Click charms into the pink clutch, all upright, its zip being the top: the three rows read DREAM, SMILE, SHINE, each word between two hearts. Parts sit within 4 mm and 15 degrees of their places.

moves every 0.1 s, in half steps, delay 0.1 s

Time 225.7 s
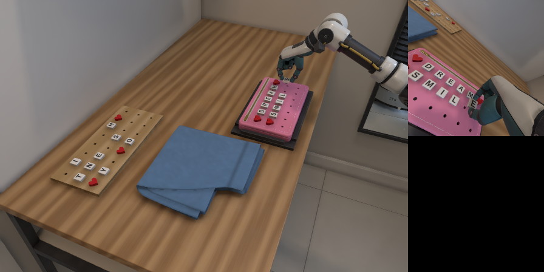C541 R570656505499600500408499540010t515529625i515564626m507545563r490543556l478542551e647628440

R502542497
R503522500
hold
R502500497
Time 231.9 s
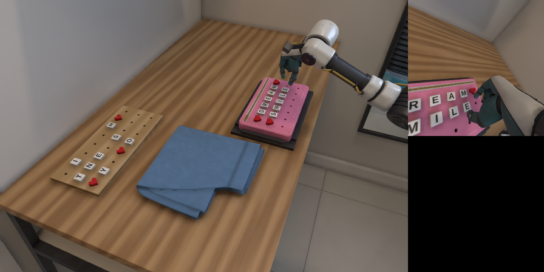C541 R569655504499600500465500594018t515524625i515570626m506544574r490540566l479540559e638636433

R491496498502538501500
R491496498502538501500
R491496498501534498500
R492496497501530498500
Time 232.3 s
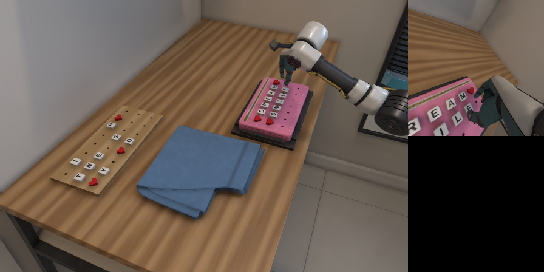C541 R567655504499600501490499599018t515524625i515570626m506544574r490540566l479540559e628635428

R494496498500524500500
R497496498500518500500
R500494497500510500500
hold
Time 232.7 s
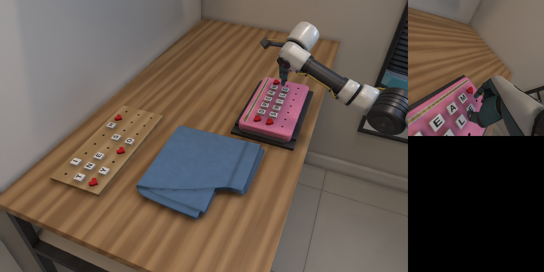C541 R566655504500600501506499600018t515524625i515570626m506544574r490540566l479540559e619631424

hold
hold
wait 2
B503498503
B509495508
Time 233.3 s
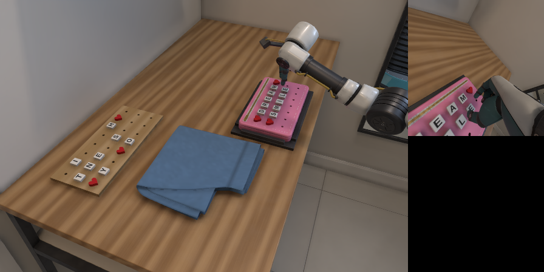C541 R565655504500600501505499600018t515524625i515570626m506544574r490540566l479540559e619631424

B517491515
B524488521
B530486526
B535483531
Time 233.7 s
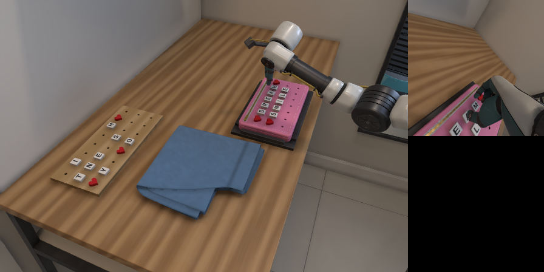C541 R550655504500600501501499600018t515524625i515570626m506544574r490540566l479540559e609631426

B539481535
B543479538
B546478540
B548477542
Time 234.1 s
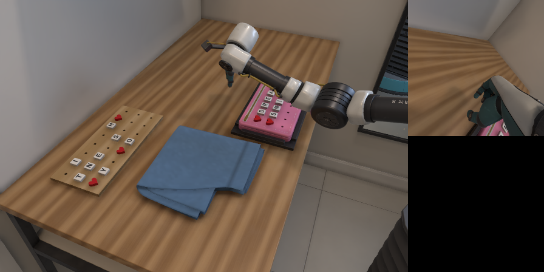C541 R515655500500600501490499600018t515524625i515570626m506544574r490540566l479540559e583631430

B548477543
B548477543
B546478542
B544479539
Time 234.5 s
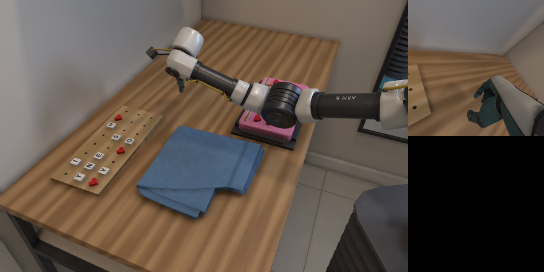C541 R468655490500600501476499597018t515524625i515570626m506544574r490540566l479540559e543631429

B541480536
B536482532
B530485528
B525488523
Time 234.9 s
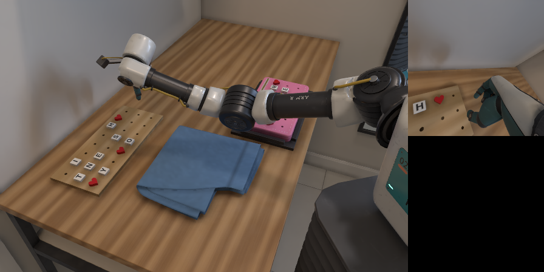C541 R440655480500600501467499595018t515524625i515570626m506544574r490540566l479540559e523631427

R507494498 B519490517
B512494510
B505497505
hold
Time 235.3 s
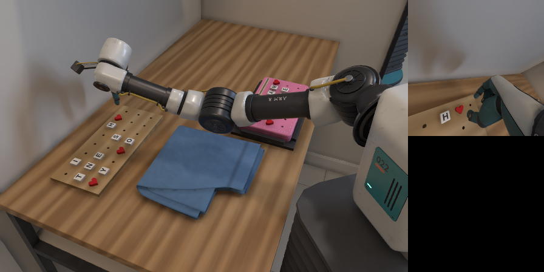C541 R426655474500600501463499593018t515524625i515570626m506544574r490540566l479540559e510632425

hold
hold
hold
hold
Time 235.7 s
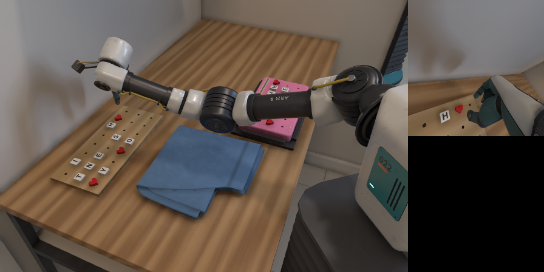C541 R427655474500600501463499593018t515524625i515570626m506544574r490540566l479540559e510631425

hold
hold
hold
R504524498
R504554498
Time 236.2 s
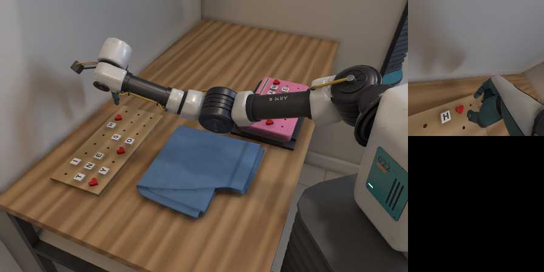C541 R427655474500600501463499593018t515524625i515570626m506544574r490540566l479540559e510632424

R502574497
R504570498
R504554498
R504534498
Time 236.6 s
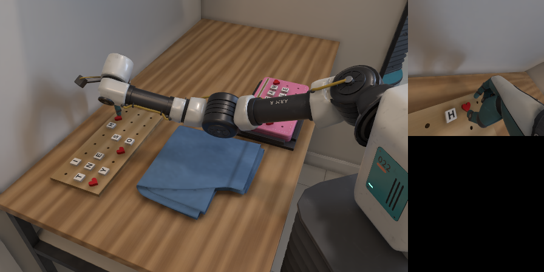C541 R427669474500600501463499593018t515524625i515570626m506544574r490540566l479540559e512637424

R504516498
R504506498
hold
hold
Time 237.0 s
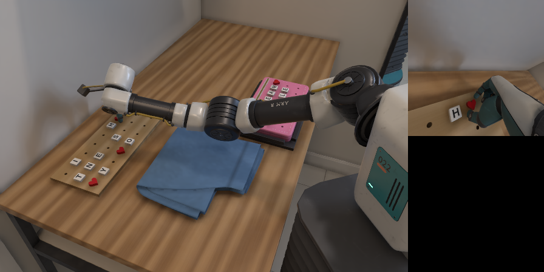C541 R427673474500600501463499593018t515524625i515570626m506544574r490540566l479540559e512638424

Rt500506500i500494500
R504496498
Ri500493500
Rt500506500i501493500
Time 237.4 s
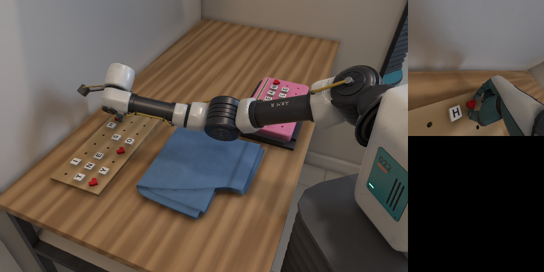C541 R427673474500600501463499593011t515528625i515565626m506544574r490540566l479540559e512638424

Rt500506500i501493500
Rt500504498i501494498
Rt500508497i501491496m500500497r500500497l500500498
R504496498t500509497i501490496
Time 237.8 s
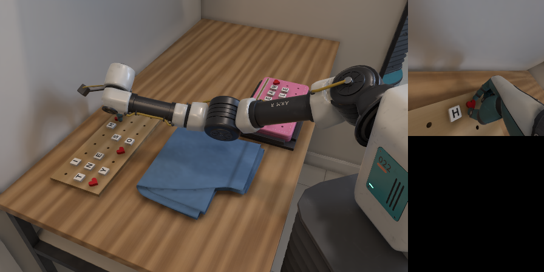C541 R427673474500600501463499593010t515528625i515563626m506544574r490540566l479540559e512638424

R504488498t501511497m500500497r500500497l501500497
R503478500t501510498m500500497r500500497
R503462500m500500497r500500497l501501498
R503450500m500500497r500500497l500500498
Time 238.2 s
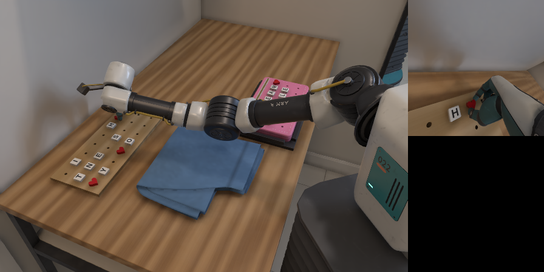C541 R427671474500600501463499593009t515529624i515562625m506544570r490540562l479540556e512637424

R507444500502496501500
R509442504502488501500m500500497r500500497l500500498
R515446511500480500500
R515452516498472499500
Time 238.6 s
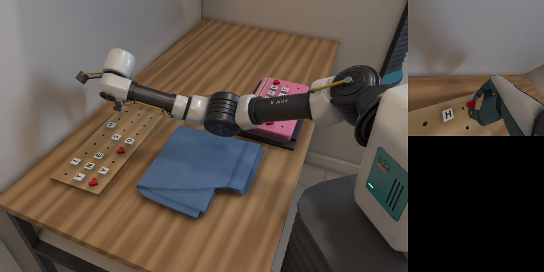C541 R428661475499600501459498591009t515529625i515562625m506544567r490540559l479540554e512636426

R519466519498466499500m500500497r500501498l500501498
R519474519500462500500
R520484520500462500500
R520490520499462502500m500501499r499501499l500501499
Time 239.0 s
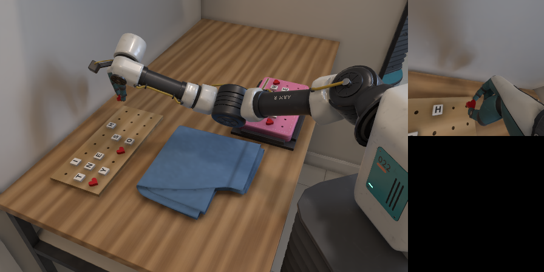C541 R431655479500600501436499577009t515529625i515562625m506544563r491541557l478541551e520635438

R520496517499464502500
R518496516499468502500
R513496512500476500500i501491498r500502500
R511494508500482500500
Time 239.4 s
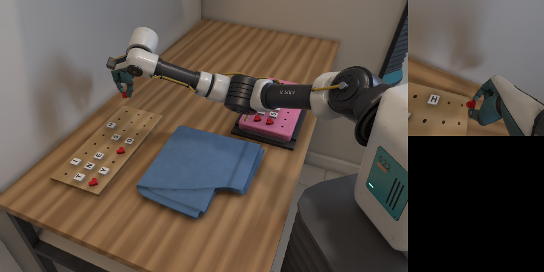C541 R434655483499600501421499562010t515529625i515562625m506545563r490542556l478542551e528633448

R508496503
hold
hold
hold
B499501497
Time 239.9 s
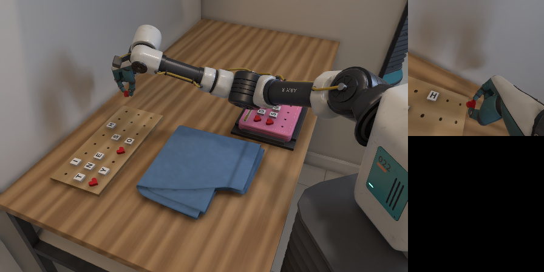C541 R435655483499600501419499558010t515529625i515563626m506545563r490543556l478542551e530632449

B495506488
B490512474
B484518461
B480524449
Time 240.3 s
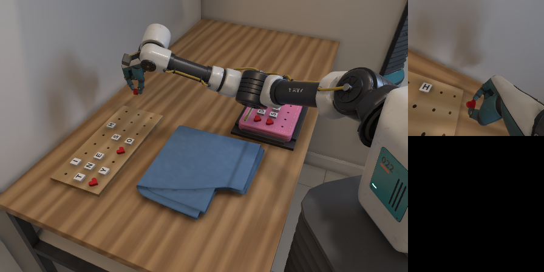C541 R445655490500600500422500563010t515529625i515563626m506545563r490543556l478542551e536632450

B476529439
B474533431
B473535427
B472536425
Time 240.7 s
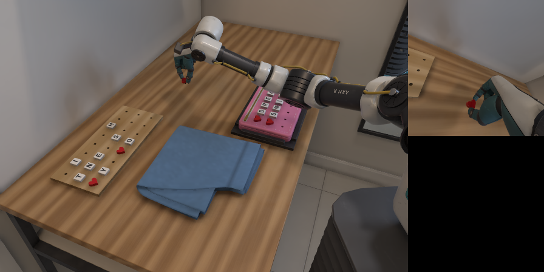C541 R487655506500600501435499576010t515529625i515563626m506545563r490543556l478542551e567632451

B472536425
B473534428
B475532433
B478527442
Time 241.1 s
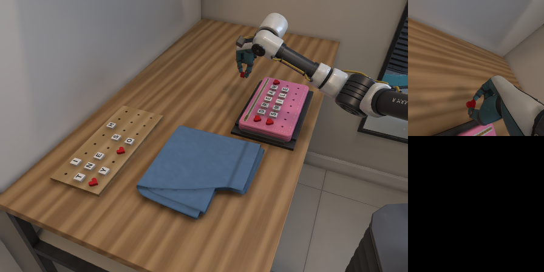C541 R545655515499600501455499589010t515529625i515563626m506545563r490543556l478542551e613633441

B482522452
B486517463
B491511476
hold
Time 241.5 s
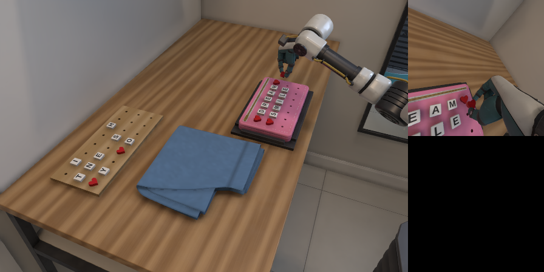C541 R573654515499600501466499594010t515529625i515563626m506545563r490543556l478542551e631632433

hold
hold
hold
hold
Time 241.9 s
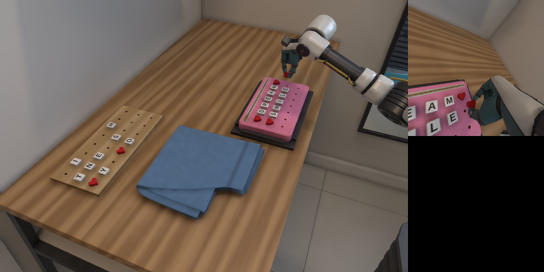C541 R572655516500600500466500594010t515529625i515563626m506545563r490543556l478542551e631632433

hold
hold
hold
Rt502510497
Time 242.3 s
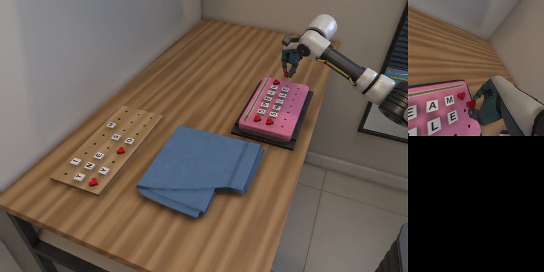C541 R572655515500600501466499594010t515529625i515563626m506545563r490543556l478542551e632632433

hold
hold
R509518494501500498500
R514540495502498497500
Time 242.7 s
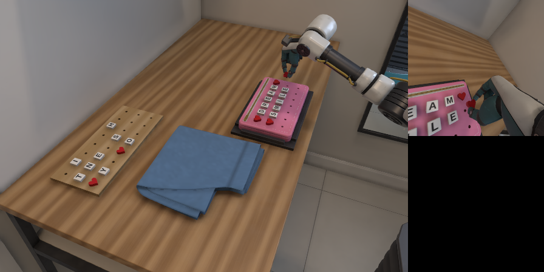C541 R572655515500600501466499594009t516530624i515563626m506545563r490543556l478542551e632632433

R514540495
R507520498501500498500
R502504497
R501502496
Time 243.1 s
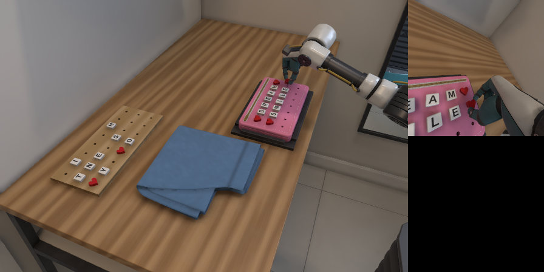C541 R574662515502600502465499594009t516530624i515563626m506545563r490543556l478542551e635634433

R501498496t500509498
hold
hold
R502498497502494501500
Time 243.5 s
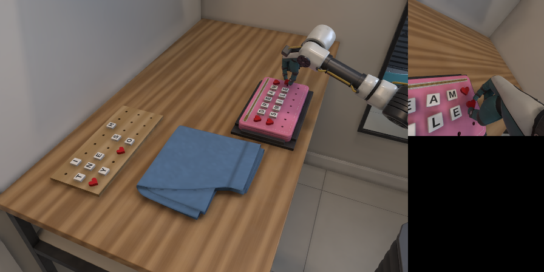C541 R574662515502600502466499594009t516530624i515563626m506545563r490543556l478542551e635635432

R504500495504490501500
R504504495
R502504497502496501500
R501506498
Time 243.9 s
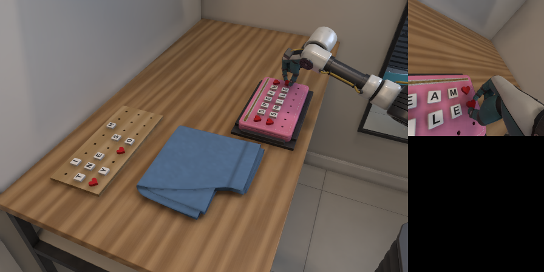C541 R574664515501600504461497592009t516530624i515563626m506545563r490543556l478542551e638635433

R501504498
hold
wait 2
Rt500504499i501495499
Rt499500500i500499500
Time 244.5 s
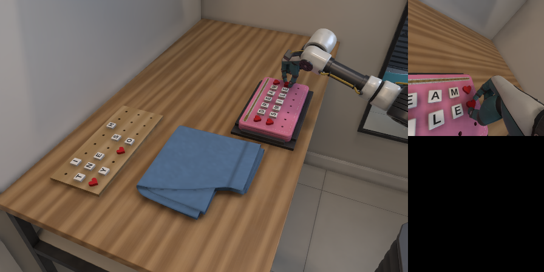C541 R574665515501600503461497592009t516530624i515563626m506545563r490543556l478542551e638635433

R502496497t500498500i500502500
Rt500496500i499504500
Rt501494500i500508499m500500502r500499502l500499501
Rt500495500i500506499m500498506r500500504l501497503
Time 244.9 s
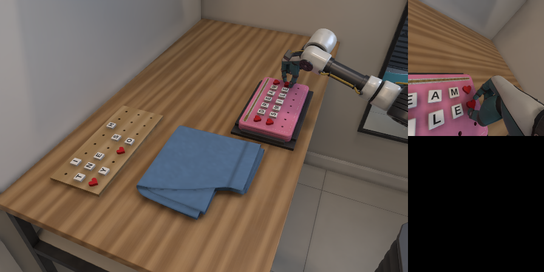C541 R574665515501600503461497592014t515526624i515566626m506545563r490543556l478542551e638635433

Rt499498500i500503500m500499504r500499504l500499504
Rm500500506l500499503
R502488497i500499500m500500506r500497504l500501504
R501476496t500501500m500500502r500498504l501499504
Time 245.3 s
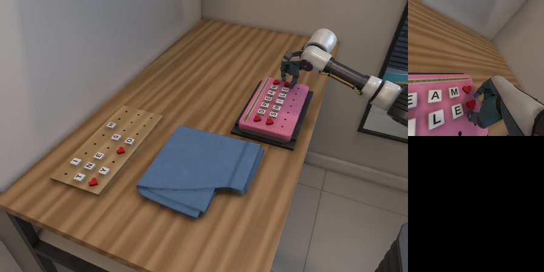C541 R574665515501600503461497592020t515523624i515571626m506544568r490542560l478540555e638635433

R505470489m500500502r500499504l501499504
R513476475496500502500m500500502r500500502
R520486465r500500502
R518496466
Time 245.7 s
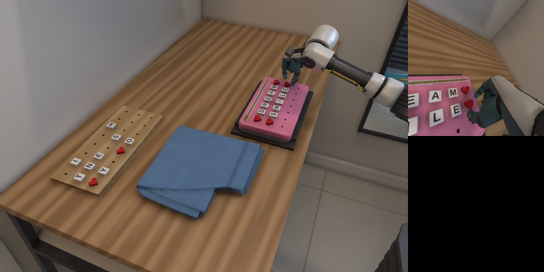C541 R575661513501600503461498592018t515524624i515570625m507544572r490540565l479539559e641632434

R512502474499500502500
R505502484
hold
hold
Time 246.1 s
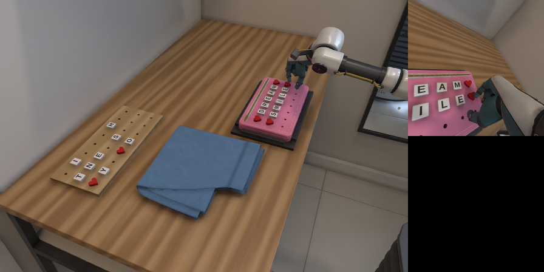C541 R577662508500600501461499592018t515524624i515570625m507544574r490540566l479539559e652625435

hold
R504510498
R504524498
R502532497
